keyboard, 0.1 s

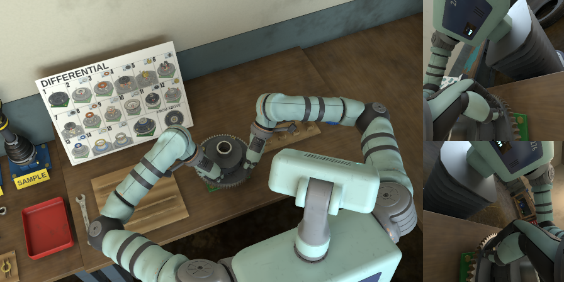R 100 1086 583, -16 99 7, -40 0 -92, 0, tips 13 30 104, 15 41 103, 5 37 63. L -12 1086 534, 7 99 16, -91 0 40, 0, tips 13 -31 105, 14 -49 106, 6 -36 63. Base. Camera 1180, -1 85 52, 100 1 0

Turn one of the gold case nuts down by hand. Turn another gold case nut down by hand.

R> d3 s4 index 0 2 0 L> d10 s5
